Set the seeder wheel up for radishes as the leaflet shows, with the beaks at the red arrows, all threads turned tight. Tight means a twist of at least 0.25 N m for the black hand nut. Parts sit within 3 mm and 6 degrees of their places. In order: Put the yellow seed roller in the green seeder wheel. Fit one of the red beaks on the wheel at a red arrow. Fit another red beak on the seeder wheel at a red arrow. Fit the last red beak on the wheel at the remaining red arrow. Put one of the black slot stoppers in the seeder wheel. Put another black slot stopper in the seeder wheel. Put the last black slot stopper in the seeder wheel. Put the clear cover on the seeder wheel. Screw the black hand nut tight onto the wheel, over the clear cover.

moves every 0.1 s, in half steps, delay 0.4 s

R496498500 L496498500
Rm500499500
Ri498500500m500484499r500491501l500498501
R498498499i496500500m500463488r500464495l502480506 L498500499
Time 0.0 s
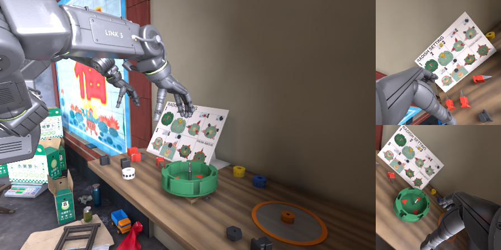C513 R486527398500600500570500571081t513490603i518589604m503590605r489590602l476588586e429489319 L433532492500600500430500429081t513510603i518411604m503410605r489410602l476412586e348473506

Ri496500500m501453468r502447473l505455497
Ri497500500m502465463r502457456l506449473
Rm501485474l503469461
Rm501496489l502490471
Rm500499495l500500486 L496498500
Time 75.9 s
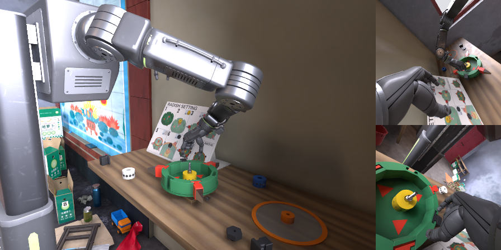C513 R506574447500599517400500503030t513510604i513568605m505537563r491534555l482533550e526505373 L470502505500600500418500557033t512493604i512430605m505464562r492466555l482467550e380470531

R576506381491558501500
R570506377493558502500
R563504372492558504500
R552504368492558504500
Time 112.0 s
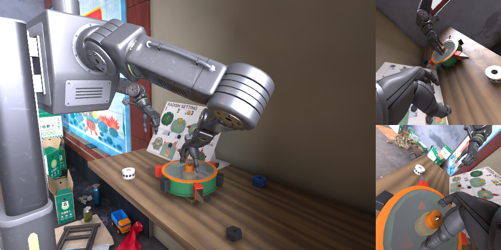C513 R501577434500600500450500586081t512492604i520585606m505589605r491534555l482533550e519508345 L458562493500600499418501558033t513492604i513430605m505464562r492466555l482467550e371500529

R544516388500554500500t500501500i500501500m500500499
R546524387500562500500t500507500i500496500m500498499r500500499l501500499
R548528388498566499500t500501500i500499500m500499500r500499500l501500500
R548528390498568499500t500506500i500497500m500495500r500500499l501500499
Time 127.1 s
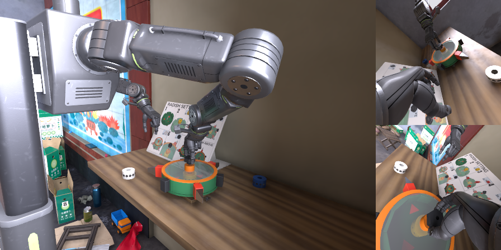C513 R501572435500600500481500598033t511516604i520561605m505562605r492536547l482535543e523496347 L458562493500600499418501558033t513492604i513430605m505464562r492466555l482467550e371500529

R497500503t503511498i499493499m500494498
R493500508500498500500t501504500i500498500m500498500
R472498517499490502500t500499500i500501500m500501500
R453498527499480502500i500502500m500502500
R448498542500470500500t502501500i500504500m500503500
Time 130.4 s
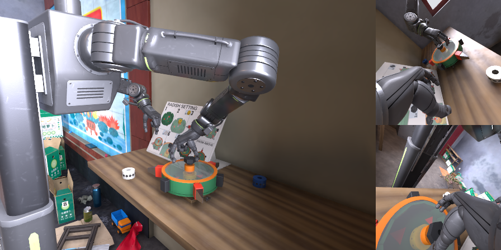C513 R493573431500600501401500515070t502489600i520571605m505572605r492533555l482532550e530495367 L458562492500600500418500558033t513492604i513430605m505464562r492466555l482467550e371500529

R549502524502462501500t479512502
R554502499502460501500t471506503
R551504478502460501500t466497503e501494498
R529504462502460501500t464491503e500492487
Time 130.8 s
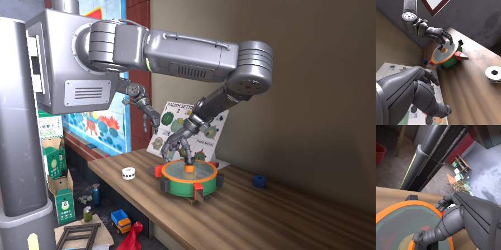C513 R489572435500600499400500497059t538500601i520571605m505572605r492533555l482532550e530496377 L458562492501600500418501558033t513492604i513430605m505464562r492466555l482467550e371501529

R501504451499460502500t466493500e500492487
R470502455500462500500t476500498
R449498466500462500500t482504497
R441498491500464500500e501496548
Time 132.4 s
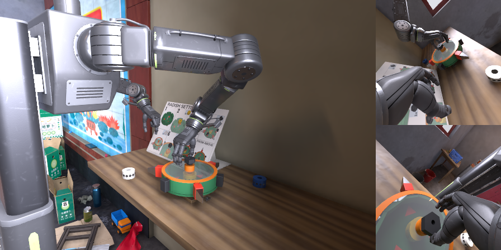C513 R499573431500600500433500426057t504502603i520571605m505572605r492533555l482532550e530486393 L458562493500600499418501558033t513492604i513430605m505464562r492466555l482467550e371501529

R524500539t498502500
R505498568t496499500
R482498572e488510566
R474496552t498498500e489504553
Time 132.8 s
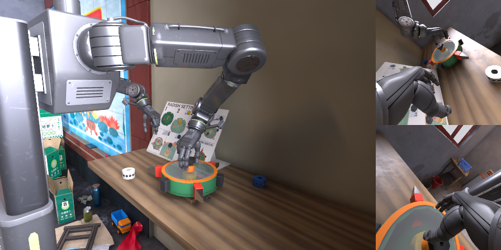C513 R502573422500600500443500418051t517508605i520571605m505572605r492533555l482532550e531484389 L458562492500600499418501558033t513492604i513430605m505464562r492466555l482467550e371500529

hold
hold
hold
hold
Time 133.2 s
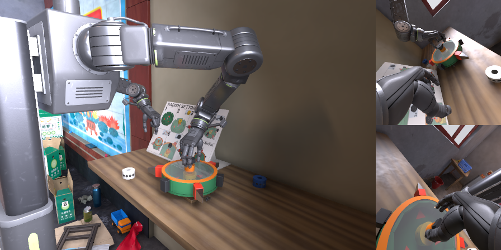C513 R502573432499600500443500418051t513508605i520571605m505572605r492533555l482532550e529485398 L458562493500600499418501558033t513492604i513430605m505464562r492466555l482467550e371500529

hold
hold
R491500490
R489500479
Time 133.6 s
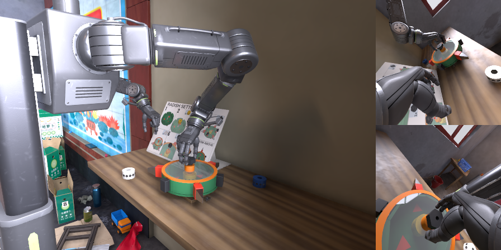C513 R501573434500600500443500418052t513507605i520571605m505572605r492533555l482532550e529485399 L458562493501600499418501558033t513492604i513430605m505464562r492466555l482467550e371500529

R496500464
R507500453
R501500445
R488500442t501506500
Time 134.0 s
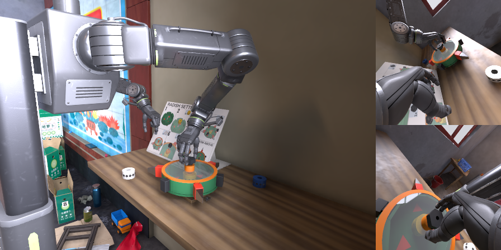C513 R500573434500600500443500418052t513507605i520571605m505572605r492533555l482532550e529485398 L458562493500600499418501558033t513492604i513430605m505464562r492466555l482467550e371500529

R466500453t501509500e503496482 Le502500501
R448500472t498511500
R442498502t495511500
R447498527t491508500
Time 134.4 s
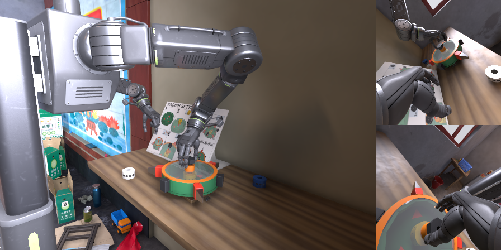C513 R501573427500600501443500418060t513500604i520571605m505572605r492533555l482532550e530484392 L458562493500600499418501558033t513492604i513430605m505464562r492466555l482467550e371500529

R469500548t489502500
R494502557t490496500
R522502551t493491500
R542502535t497488501
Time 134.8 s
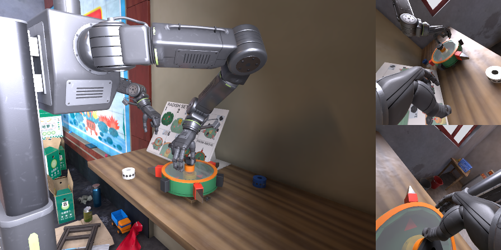C513 R494573423500600501443501418046t520513604i520571605m505572605r492533555l482532550e530484393 L458562492500600500418501558033t513492604i513430605m505464562r492466555l482467550e371500529

R552500509500500500500t502487501e502498494
R551500483t505489501e504492478
R537500458t509493500e507490464
R520500446t511498501
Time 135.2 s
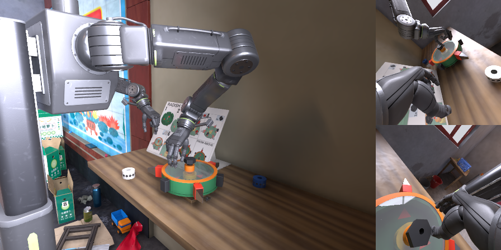C513 R493573431500600500443500418043t506516603i520571605m505572605r492533555l482532550e529486399 L457562493501600499418501558033t513492604i513430605m505464562r492466555l482467550e371500529

R518500447t511503501
R521500461t507507501
R523498500t503509500
R516498538t499505500
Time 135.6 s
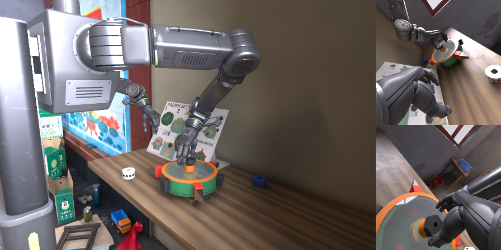C513 R500573429500600500443500418060t507499604i520571605m505572605r492533555l482532550e530484394 L458562493500600499418501558033t513492604i513430605m505464562r492466555l482467550e371500529

R495498560t497503500
R475498561e490506562
R473496543
hold
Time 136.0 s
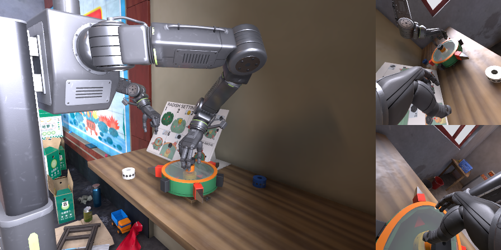C513 R504573425500600500443500418054t516505604i520571605m505572605r492533555l482532550e530485391 L458562492501600499418501558033t513492604i513430605m505464562r492466555l482467550e371500529

hold
hold
hold
hold
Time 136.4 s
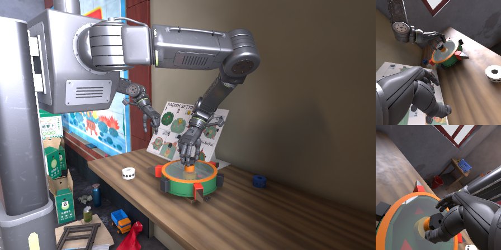C513 R501573434500600500443500418052t513507604i520571605m505572605r492533555l482532550e529485399 L458562493500600499418501558033t513492604i513430605m505464562r492466555l482467550e371500529

hold
Rt500503500i500497500m500497500
Rt500508500i500491500m500492500
Rt500512500i500488500m500488500
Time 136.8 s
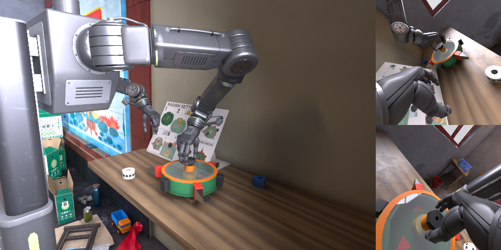C513 R501573434500600500443500418052t513507604i520571605m505572605r492533555l482532550e529485399 L458562493500600499418501558033t513492604i513430605m505464562r492466555l482467550e371500529

Rt500511500i500488500m500488500
Rt500504500i500495500m500495500
Rt500505499i499498499m500497498
Rt501517496i498493498m500492497r500501498l500501498
Rt502528492i498487497m499487495r500500497l501500498
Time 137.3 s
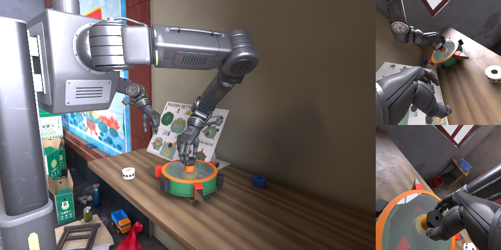C513 R501573434500600500443500418036t513514605i520562605m505563606r492533555l482532550e529485399 L458562493500600499418501558033t513492604i513430605m505464562r492466555l482467550e371500529

Rt503529491i498486497m499486495l501501498
Rt503530491i498484496m500484495r500500498l501501498
Ri498483496r500500498
Rr500500498l500500498
Rt504530490i499484496r500500498l500500498
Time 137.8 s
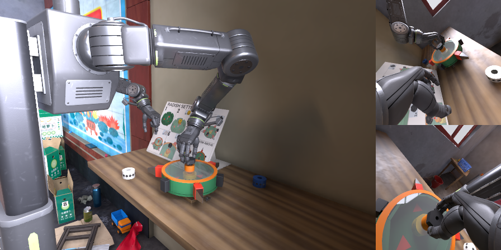C513 R501573435500600500443500418033t512516604i520561605m505562605r492534553l482533548e529485399 L458562493500600499418501558033t513492604i513430605m505464562r492466555l482467550e371500529

hold
Rr500500498l500500498
R499500497500512500500
R499500497500532500500
R499500497500562500500r499501499l500501499
R499500497500592500500e513504437
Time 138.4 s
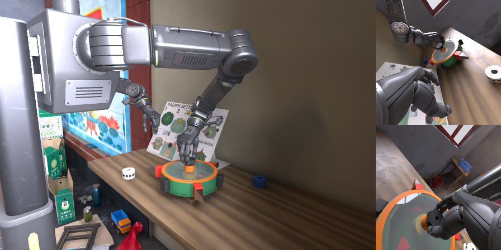C513 R501573435500600500443500418033t513516605i521561605m505562605r492534549l482534545e529485399 L458562493500600499418501558033t513492604i513430605m505464562r492466555l482467550e371500529

R499500497500616500500
R499500497500628500500e509516390
R499500497500634500500r500501499
R499500497500636500500e494528372
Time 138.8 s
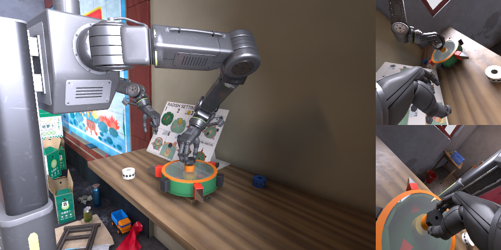C513 R501573435500600500423500437033t512516605i521560605m506562605r492534548l482535543e530486393 L458562493500600499418501558033t513492604i513430605m505464562r492466555l482467550e371500529

R501500498502624501500
R501498498502600501500
R499498497501568503500
Rt507530490r500501500
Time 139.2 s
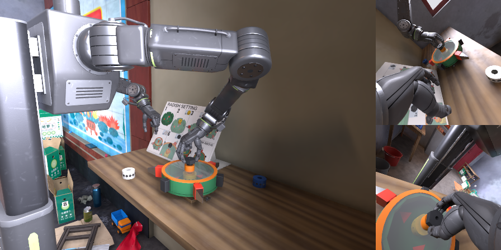C513 R501573435501600499400501504033t512516604i521560605m506561605r491535547l482535543e531488376 L458562493500600499418501558033t513492604i513430605m505464562r492466555l482467550e371500529

hold
hold
hold
hold
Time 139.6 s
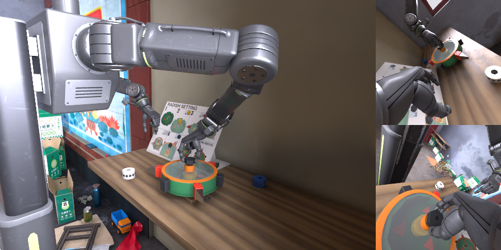C513 R501573435500600500412500547033t511516604i521560605m506562606r492535547l482535543e529490364 L458562493500600499418501558033t513492604i513430605m505464562r492466555l482467550e371500529

R499500497501516498500
R499500497501536498500e493502472
R499500497500562500500
R500500496500582500500e482508444
